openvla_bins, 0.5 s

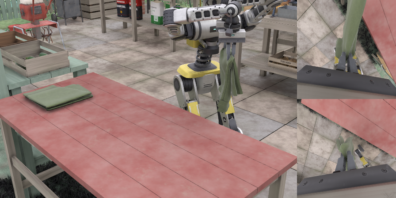R 361 -183 1621, 4 91 41, -99 -1 13, 7. L 382 -260 1794, 3 92 40, -99 -2 12, 7. Base. Camera 1609, -3 -91 -40

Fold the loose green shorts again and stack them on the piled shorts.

128 128 128 128 128 128 12 128 128 128 128 128 128 14 67 123 163
